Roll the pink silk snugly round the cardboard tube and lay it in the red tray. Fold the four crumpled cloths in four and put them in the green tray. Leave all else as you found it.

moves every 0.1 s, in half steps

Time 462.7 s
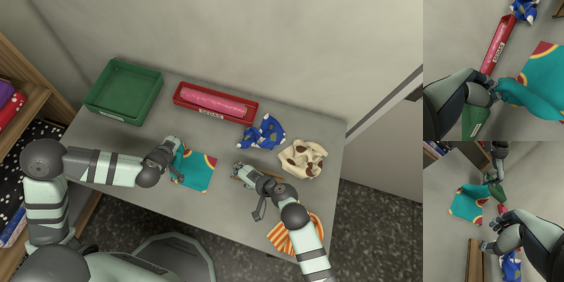C566 R525706308485598515434479573039t512514605i518566605m503566606r489565602e565658217 L464710335479597513460504408001t514466603i519452605m504452605r489457602e407630298

R534492490503492503500 L523498489504506507500
R532492490504492501500 L526506488502506507500
R529492491502492500500 L526516488503504505500
R529492493502494500500 L526522488503502505500
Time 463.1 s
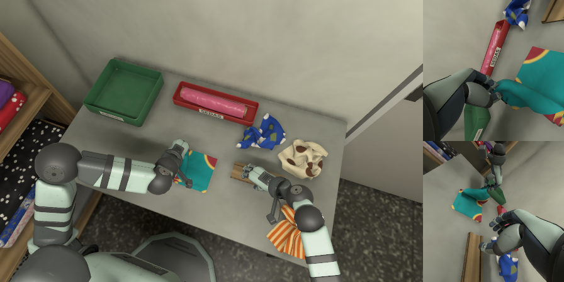C566 R531705306483597516431477568039t512514605i518566605m503566606r489565602e566660214 L470711333475596516457504410001t514466603i519452605m504452605r489457602e416631296

R529492491502494500500 L528524489502502507500
R529492491501494502500 L528522489502504507500
R529492491501494502500 L526522488505504505500
R525494492502492500500 L524522488503502505500
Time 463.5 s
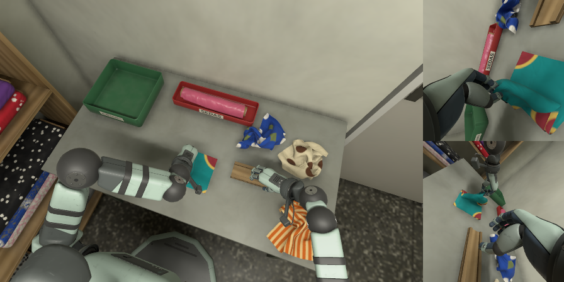C566 R538703305481597517428475565039t512514605i518566605m503566606r489565602e566660213 L476717330471594519455504411001t514466603i519452605m504452605r489457602e426634294

R520494493 L521518489503502505500
R516494494500496500500 L516512494
R509496496 L510508494502502500500
R502498499500498500500
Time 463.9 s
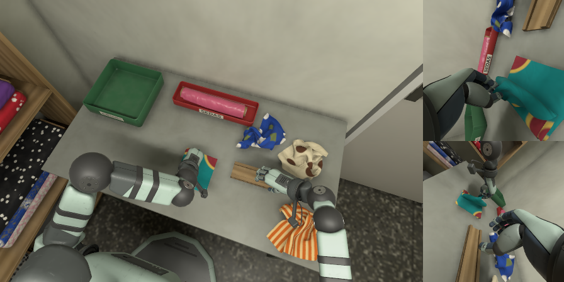C566 R543703304480597517426474562039t512514605i518566605m503566606r489565602e566660213 L480720329469593521453504412001t514466603i519452605m504452605r489457602e431637292

R499498498 L498500500500500500500
L496500499
hold
hold
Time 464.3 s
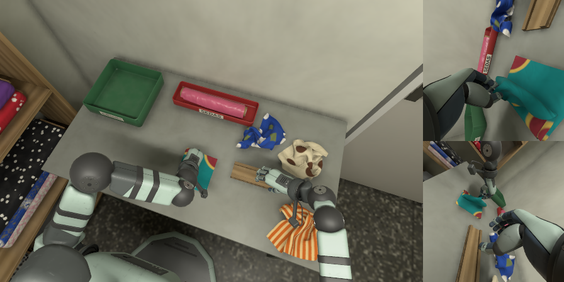C566 R543703304480597516426474562039t512514605i518566605m503566606r489565602e566660213 L480720329469593520453504412001t514466603i519452605m504452605r489457602e432637292

hold
R496498499
R494496500 L496498499
hold
hold
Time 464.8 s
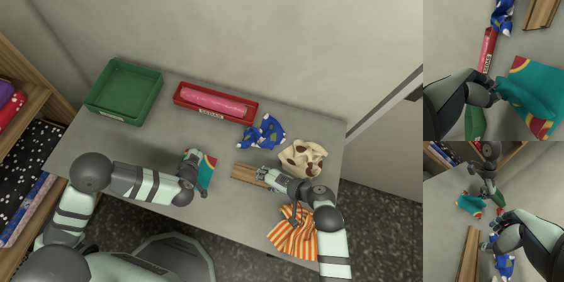C566 R542702304480597517426474562039t512514605i518566605m503566606r489565602e566660213 L480720329469593520453504412001t514466603i519452605m504452605r489457602e432637292

L498498500
hold
Le498512514
Le494526530
Le492534537
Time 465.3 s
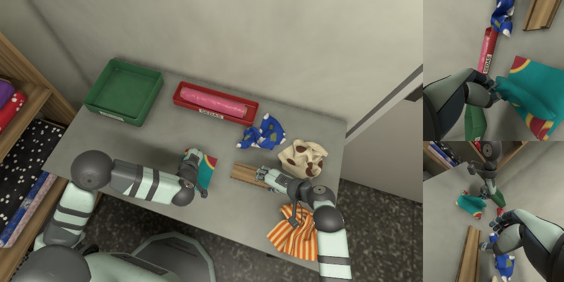C566 R542702304480597516426474562039t512514605i518566605m503566606r489565602e566660213 L480720329469593520453504412001t514466603i519452605m504452605r489457602e431639295

Le495536536
R499498498 L499500498e500528525
L505504495e511514505
L512510495e518506492
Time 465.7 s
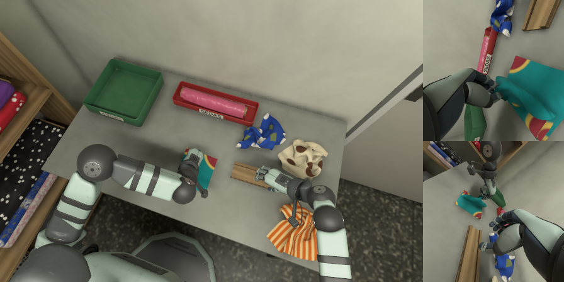C566 R542702304480597516426474562039t512514605i518566605m503566606r489565602e566660213 L481721329469593520453504412001t514466603i519452605m504452605r489457602e430644300

L516514494e523510491
L518518492
L518520492
L518518492
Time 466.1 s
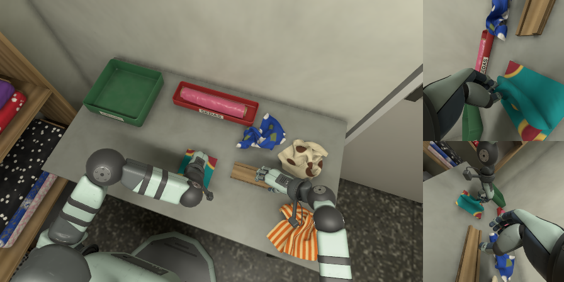C566 R543702304480597516426474562039t512514605i518566605m503566606r489565602e566660213 L485725328468593520453504412001t514466603i519452605m504452605r489457602e435647299

L519518490
L519516490
L520516493
L521516491
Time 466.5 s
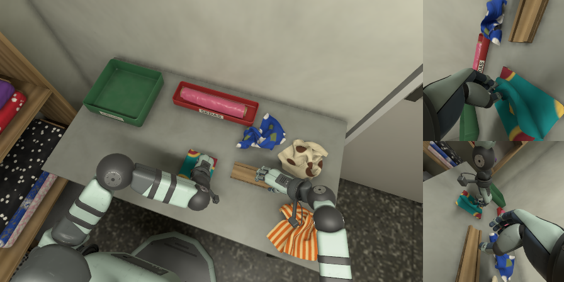C566 R543702304480597516426474562039t512514605i518566605m503566606r489565602e566660213 L490729326468593520453504412001t514466603i519452605m504452605r489457602e441650296

L521516491
L519514490
L517512490e522526495
L514510493e516528500
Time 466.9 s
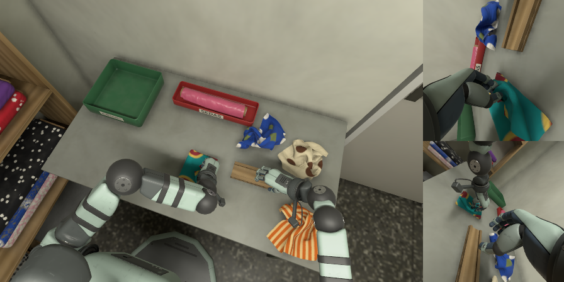C566 R543702304480597516426474562039t512514605i518566605m503566606r489565602e566660213 L494732324468593520453504412001t514466603i519452605m504452605r489457602e445654295

L509508496500500500500e512522501
L503504497e508514500
hold
hold
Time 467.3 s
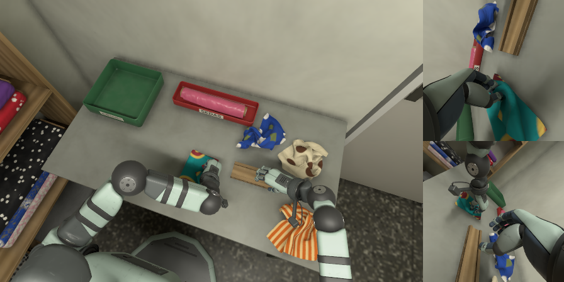C566 R543702304480597516426474562039t512514605i518566605m503566606r489565602e566660213 L497733324468593520453504412001t514466603i519452605m504452605r489457602e447657295

hold
L498498500
L494494500
L487486503499498498500
L478478507498498493500e475472508
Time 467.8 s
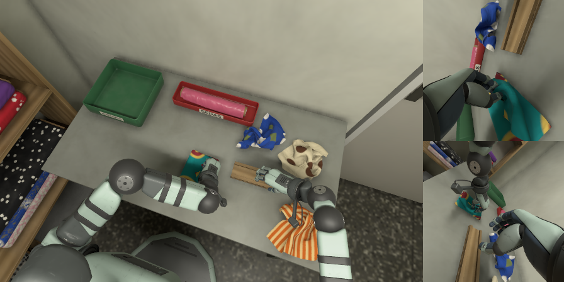C566 R543702304480597516426474562039t512514605i518566605m503566606r489565602e566660213 L495732324469593519454504411001t514466603i519452605m504452605r489457602e445656296

L469470509496498491500e463456509
L463464509494498490500e457452507
L460464510494498490500e453454506
L462464511496498491500e452456502
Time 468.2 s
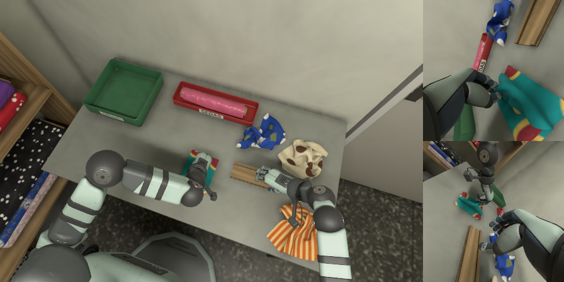C566 R542702304480597516426474562039t512514605i518566605m503566606r489565602e566660213 L489725326475596516456504410001t514466603i519452605m504452605r489457602e435645297

L464464511496498491500e453458498
L462468511494498492500e451460498
L458472512494496492500e450466502
L455474513496496491500
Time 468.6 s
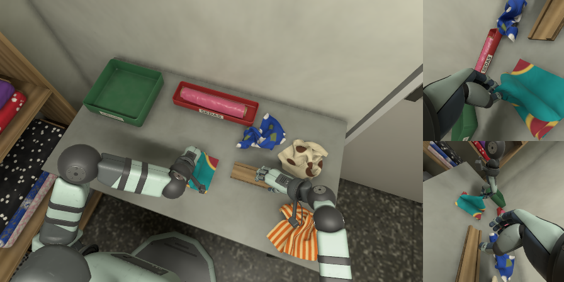C566 R543702304480597516426474562039t512514605i518566605m503566606r489565602e566660213 L480718329482598512458503409001t514466603i519452605m504452605r489457602e424636297

L455476515498498491500
L455476515496498493500
L453476513496498493500
L453476513498496491500
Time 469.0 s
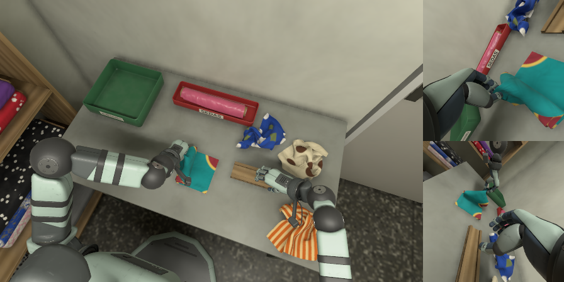C566 R543702304480597516426474562039t512514605i518566605m503566606r489565602e566660213 L470713333488599509460503409001t514466603i519452605m504452605r489457602e410633300

L455476513498496491500
L455480515496498493500
L455488515496498493500
L455502515498496493500
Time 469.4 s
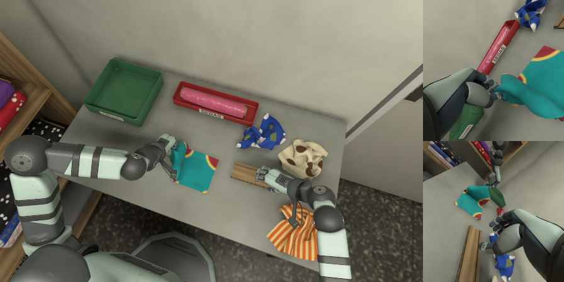C566 R542702304480597516426474562039t512514605i518566605m503566606r489565602e566660213 L461710336494600506462503408001t514466603i519452605m504452605r489457602e397632301

L455512515499496496500
L455518513499498496500e452522517
L453520513497498495500
L453518515497496495500
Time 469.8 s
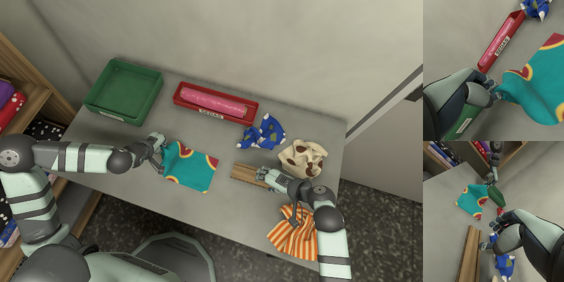C566 R543702304480597516426474562039t512514605i518566605m503566606r489565602e566660213 L451714339497600504464503407001t514466603i519452605m504452605r489457602e386636304

L455518515499496496500
L455520513499498496500
L455520513499498496500
L457522514499498496500
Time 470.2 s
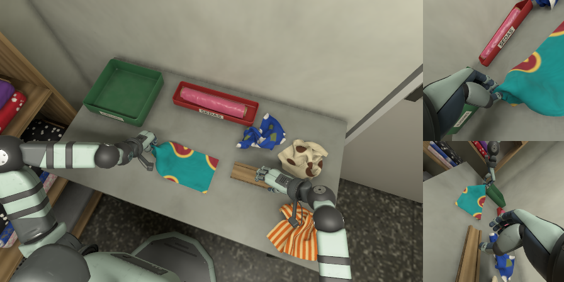C566 R543702304480597516426474562039t512514605i518566605m503566606r489565602e566660213 L442718343501600503466504406001t514466603i519452605m504452605r489457602e376640305

L460528512
L464530511
L468528510
L473522508
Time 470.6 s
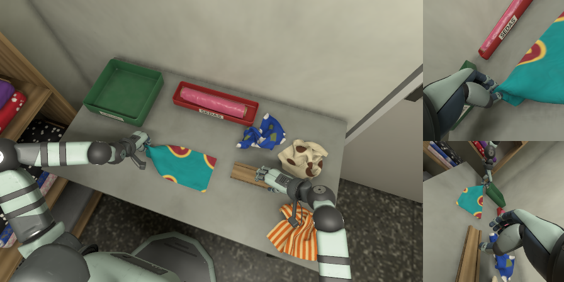C566 R542702304480597516426474562039t512514605i518566605m503566606r489565602e566660213 L435725345501600503466503406001t514466603i519452605m504452605r489457602e368646306

L481516503
L487510501
hold
hold
hold
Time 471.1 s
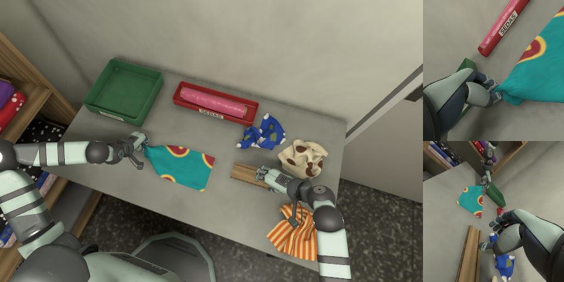C566 R542702304480597516426474562039t512514605i518566605m503566606r489565602e566660213 L433727346501600503466503406001t514466603i519452605m504452605r489457602e365648306

hold
L500492498
L505484497
L507476496
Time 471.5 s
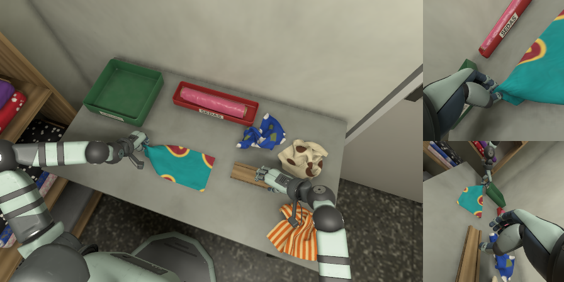C566 R542702304480597516426474562039t512514605i518566605m503566606r489565602e566660213 L433725346502600503466504406001t514466603i519452605m504452605r489457602e366647305

L507470496
L509468496e507488496
L510468494e509492498
L512472495e513486497
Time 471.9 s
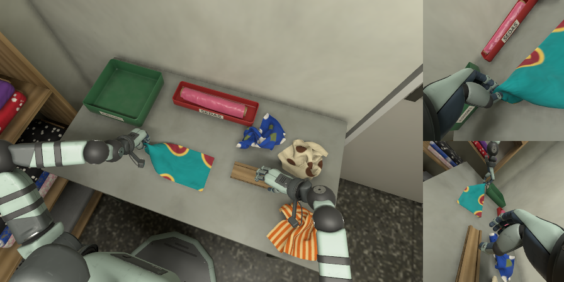C566 R542702304480597516426474562039t512514605i518566605m503566606r489565602e566660213 L436718345501600503466504406001t514466603i519452605m504452605r489457602e367644304

L517478492e519484497
L521484489e525486500
L526492488
L525500490499500498500
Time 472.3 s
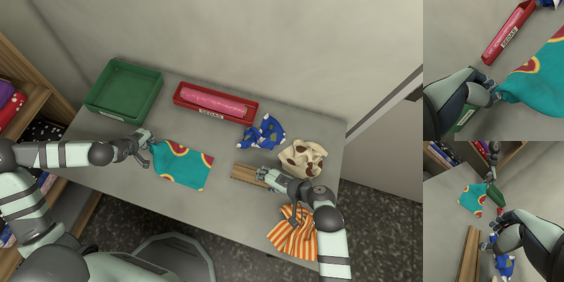C566 R542702304480597516426474562039t512514605i518566605m503566606r489565602e566660213 L441715343501600503466504406001t514466603i519452605m504452605r489457602e372640304

L523510491497500495500
L519518490498500491500
L517522492498500491500
L512524493496500491500
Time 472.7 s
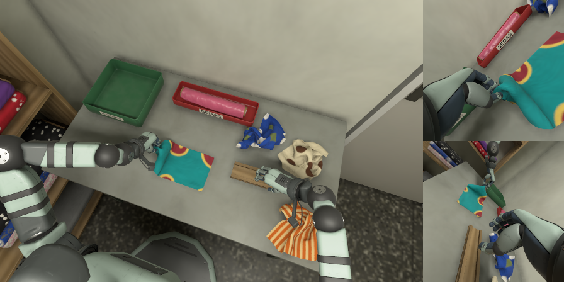C566 R542702304480597516426474562039t512514605i518566605m503566606r489565602e566660213 L446720341507600501467503406001t514466603i519452605m504452605r489457602e375642306

L512520495498500491500
L508514494
L505510495499500496500
hold
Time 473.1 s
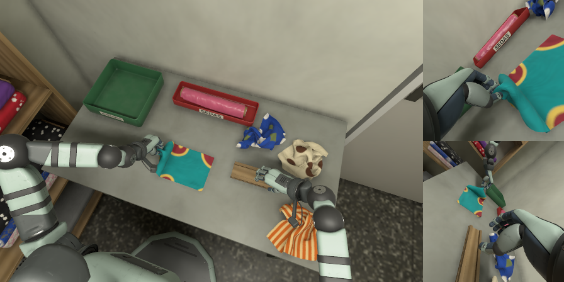C566 R543702304480597516426474562039t512514605i518566605m503566606r489565602e566660213 L448723340511599500467503406001t514466603i519452605m504452605r489457602e376644308

hold
hold
hold
L499504498
L500510498501502502500
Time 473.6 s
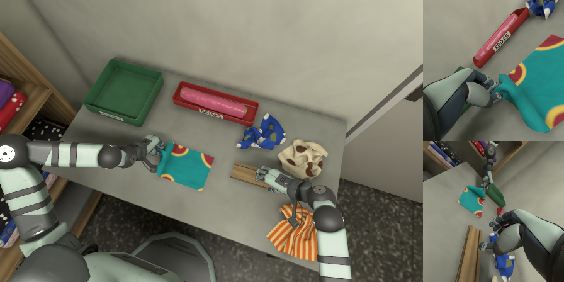C566 R542702304480597516426474562039t512514605i518566605m503566606r489565602e566660213 L448724340511599500467504406001t514466603i519452605m504452605r489457602e375644308

L500516498501502504500
L500520498501500504500
L499522498501500504500
L496522499503500505500
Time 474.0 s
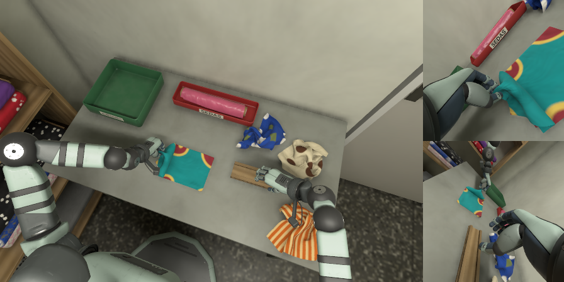C566 R543702304480597516426474562039t512514605i518566605m503566606r489565602e566660213 L448728340507600501466503406001t514466603i519452605m504452605r489457602e379645309

L492522500503500505500
L490520499502500507500
L489518501502500507500
L491516502503500505500
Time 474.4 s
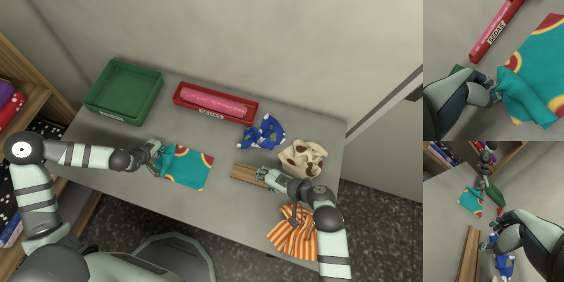C566 R542702304480597516426474562039t512514605i518566605m503566606r489565602e566660213 L447732341503600502466503406001t514466603i519452605m504452605r489457602e382646311

L491512502501500502500
L492508500500500502500
hold
hold
hold
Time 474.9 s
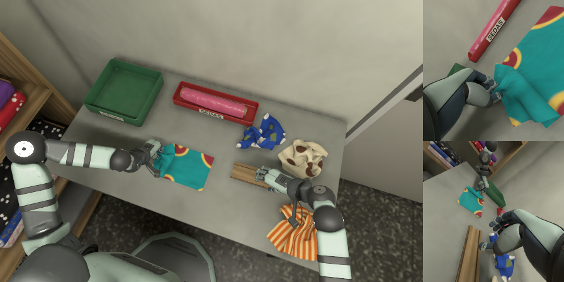C566 R542702304480597516426474562039t512514605i518566605m503566606r489565602e566660213 L446734341501600503466503406001t514466603i519452605m504452605r489457602e382647311

L492500500
L484500504502500500500e485510502
L476500506
L471502509
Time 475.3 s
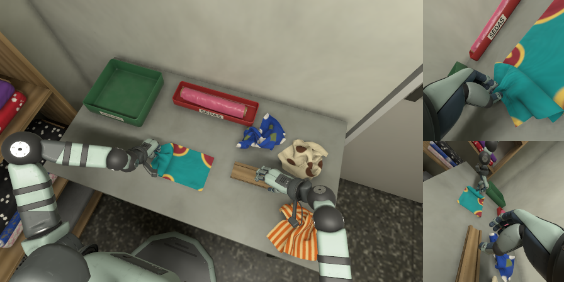C566 R543702304480597516426474562039t512514605i518566605m503566606r489565602e566660213 L442735342501600504466504406001t514466603i519452605m504452605r489457602e379649311

L468502510
L466502510
L466502510
L469502509
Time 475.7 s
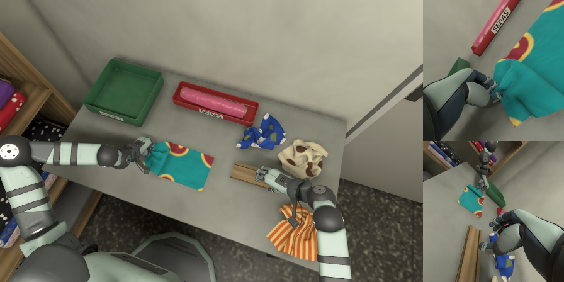C566 R542702304480597516426474562039t512514605i518566605m503566606r489565602e566660213 L435735345501600504466504406001t514466603i519452605m504452605r489457602e371651310

L471502507
L473502508
L480500505
L487500503500498500500
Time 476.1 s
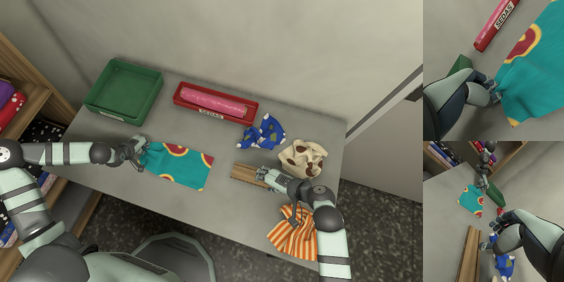C566 R542702304480597516426474562039t512514605i518566605m503566606r489565602e566660213 L430736347501600504466504406001t514466603i519452605m504452605r489457602e365653308

L494500500
hold
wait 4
L498504500498500501500
L498506500496502501500
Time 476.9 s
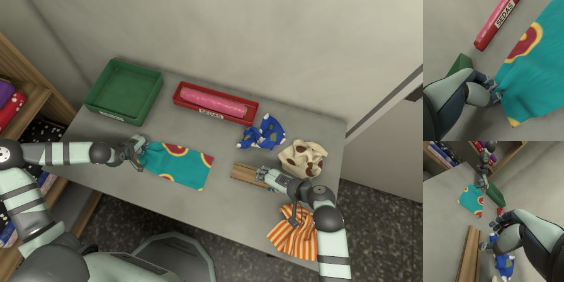C566 R542702304480597516426474562039t512514605i518566605m503566606r489565602e566660213 L430736347501600503466503406001t514466603i519452605m504452605r489457602e365653308

L498504500496502501500
hold
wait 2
Lt500491497i499507497m500503498r500499500
L498502500t499500500i499502499m500500499r500494500
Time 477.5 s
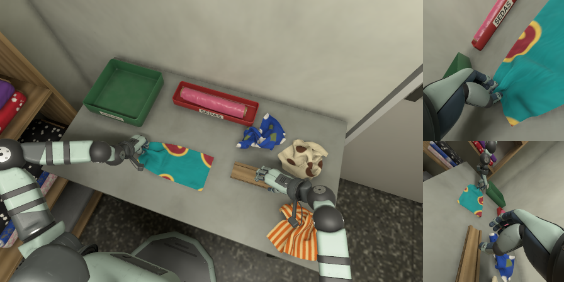C566 R542702304480597516426474562039t512514605i518566605m503566606r489565602e566660213 L430737347500600501466501406001t514466603i519452605m504452605r489457602e365653308

Lt499506501i499498500m500498500r500493500
Lt499506501i499497500m500498500r500493500
L499502498t499509501i500494500m500495500r500494500
Lt499508501
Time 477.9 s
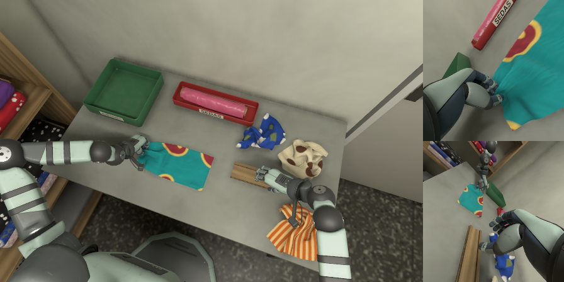C566 R542702304480597516426474562039t512514605i518566605m503566606r489565602e566660213 L430737347500600501466501406008t513470604i517450605m504450605r489450602e365653309

Lt499507501
Lt499507501i500496501m500498501r500497500
L498502500t500507501i500495501m500498501r500497500
Lt500507500m500498500r500497500
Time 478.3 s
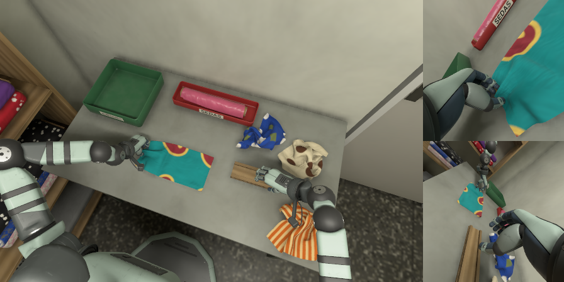C566 R542702304480597516426474562039t512514605i518566605m503566606r489565602e566660213 L430737347500600501466501406020t512477604i518444605m503445605r489445602e365653309

Lt500508500i500496500m500496500r500496500
Li500496500m500497500
hold
Lt501505501i500496500m500497500r500497500
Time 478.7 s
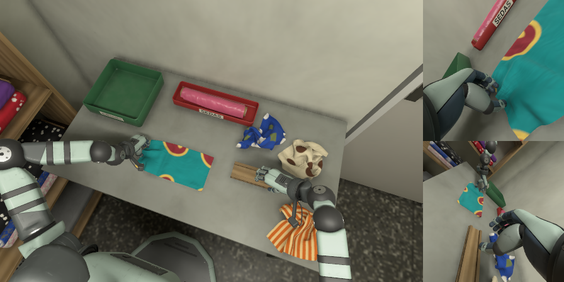C566 R542702304480597516426474562039t512514605i518566605m503566606r489565602e566660213 L430737347500600501466501406029t512483604i518440605m503442605r489441602e365653309

Li500496500
Lt501505500i500495500m500497500r500497500
Lt501507500i500495500m500497500r500497500
Li500496500
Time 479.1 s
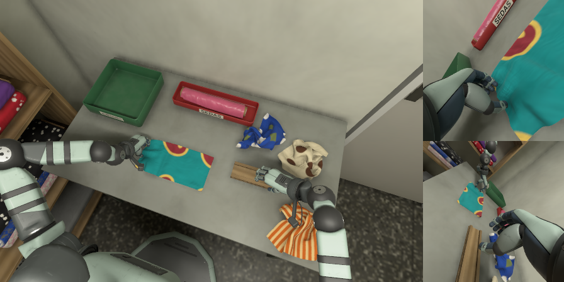C566 R542702304480597516426474562039t512514605i518566605m503566606r489565602e566660213 L430737347500600501466501406036t513486604i518436605m503438605r489437602e365653309

Lm500498500
Lt501506500i500496500m500497500r500497500
Li500496500m500497500
Li500496500
Lt500504500
Lt500503500
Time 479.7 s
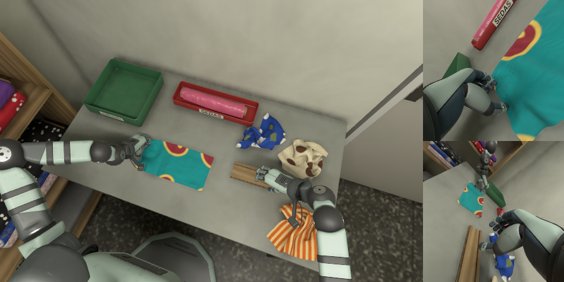C566 R542702304480597516426474562039t512514605i518566605m503566606r489565602e566660213 L430737347500600501466501406043t513489604i518433605m503435605r489434602e365653309

Lt500501500m500501500r500501500
Lt500494500i500503500m500502500r500504500
L499500498t500490499i500505499m500503499r500505500
L499492498i500505500
L499480498t500495500i500503500
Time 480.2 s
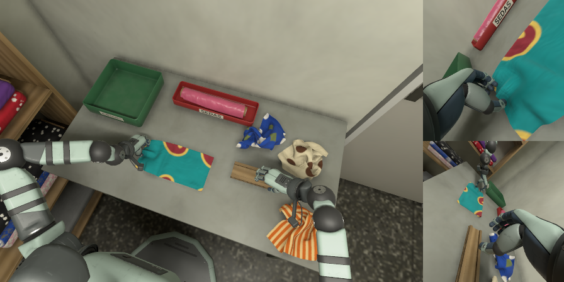C566 R542702304480597516426474562039t512514605i518566605m503566606r489565602e566660213 L430736347500600501466501406031t513481603i518437605m503437604r489439602e365653308

L500466498t500501500i500500501m500499500r500499500
L501458496t500504501i500498501m500498501r500497500
L501460496500508500500t500509501i500495500m500495501r500493500
L503468495500520498500t500504501i500499500m500499501r500497500
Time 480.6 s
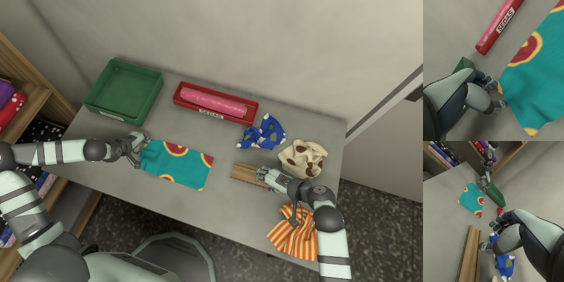C566 R543702304480597516426474562039t512514605i518566605m503566606r489565602e566660213 L431728346500600501461501408039t513486605i518434605m503434605r489434602e363649305

L503474495502528499500t500505500i500497500m500497500r500495500
L503480495502532499500t500501500i500499500m500499500r500499500
L506482493500534498500t500504500i500497500m500496500r500496500
L506484493500534500500t500501500i500499500m500499500r500499500
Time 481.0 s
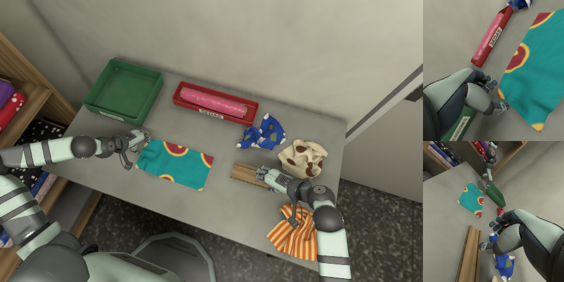C566 R542702304480597516426474562039t512514605i518566605m503566606r489565602e566660213 L432724345502600501442502418043t513488605i518432606m503432605r489432602e356651302

L506484493500534500500t500503500i500497500m500497500r500497500
L506484493500534498500t500501500i500499500m500499500r500499500
L506484493502534499500t500503500i500498500m500498500r500498500
L506484493502534499500t500502500
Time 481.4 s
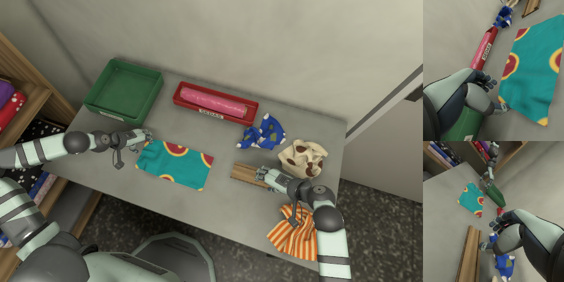C566 R542702304480597516426474562039t512514605i518566605m503566606r489565602e566660213 L434720344503600502421503439049t513491605i518430606m503430605r489429602e353653300

L506484493500534498500t500502500i500498500m500498500r500498500e492512500
L506484493500534498500t500502500
L506484493500534500500i500498500m500498500
L506482493500534500500t500502500r501498500
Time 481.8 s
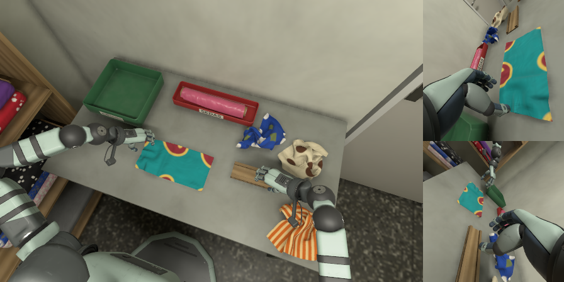C566 R542702304480597516426474562039t512514605i518566605m503566606r489565602e566660213 L435717343504600501409504459052t513493605i518428606m503428605r489428602e351654300

L506484493500530498500
L504488493500526498500i500499500m500499500r500499500
L501490494500520500500
L501492496500514500500
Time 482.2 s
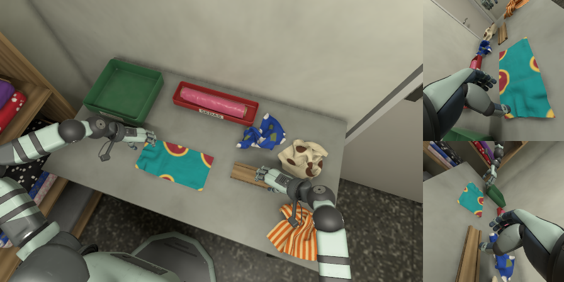C566 R542702304480597516426474562039t512514605i518566605m503566606r489565602e566660213 L436714342505600501402505480055t512494605i518427606m503427605r489427602e352654301

hold
L500498498500502500500
hold
L499500498
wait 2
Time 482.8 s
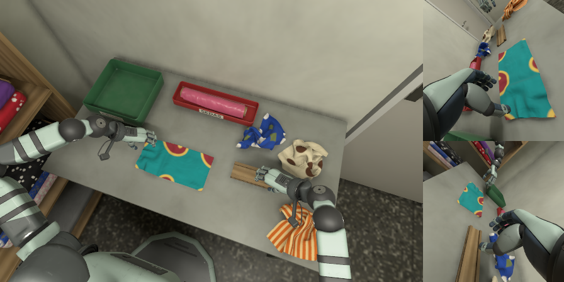C566 R542702304480597516426474562039t512514605i518566605m503566606r489565602e566660213 L437714342505600500402505482055t512494605i518427606m503427605r489427602e353653301

hold
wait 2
L509506496502506500500
L522512493502514500500t500499500i500501500m500501500r500501500
L537518491500522502500t500497500
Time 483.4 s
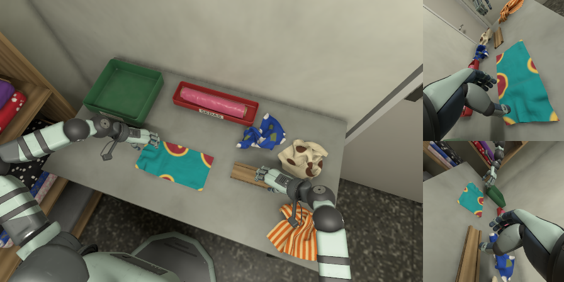C566 R542702304480597516426474562039t512514605i518566605m503566606r489565602e566660213 L440716341505600501401505489054t512494605i518427606m503427605r489427602e355653302

L546522489500526502500t500493500i500503500m500502500r500502500
L549526486501528502500t500499500i500502500
L549526486501530502500t500497500i500502500m500502500r500502500
L549524488500530502500t500501500
